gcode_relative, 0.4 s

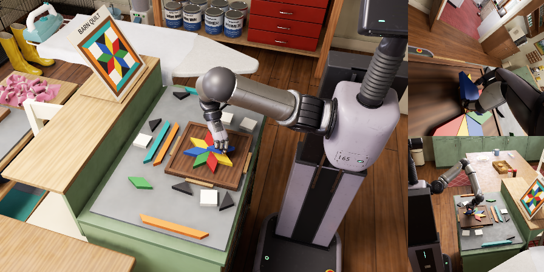R 41 -405 922, 1 0 -100, 80 60 0, 23, tips 13 13 104, 13 59 105, 6 38 53, -8 36 47. Base. Camera 870 -234 1846, -67 -19 -71, -27 96 0

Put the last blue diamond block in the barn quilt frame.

G91 G1 X-17.1 Y8.1 Z-3.6 A0.5 B-0.2 C3.4 S7.0
